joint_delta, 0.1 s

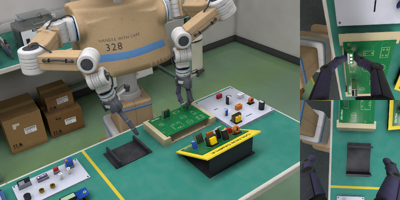R joints 95 30 -93 97 -72 14 148, 393 -139 112, -8 33 -94, 98 19 -2, 126, tips 0 -91 135, 0 90 136. L joints 107 16 -119 122 -61 0 23, 303 161 55, 1 0 -100, 98 18 1, 10, tips 0 15 145, 0 -12 146. Torso joints 480. Base. Camera 1539 -429 898, -81 28 -51, 38 92 -8

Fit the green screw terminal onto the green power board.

R500500500501500500500500t500500499i500501500 L503502501502499502500505t500504500i500497500 B500500500
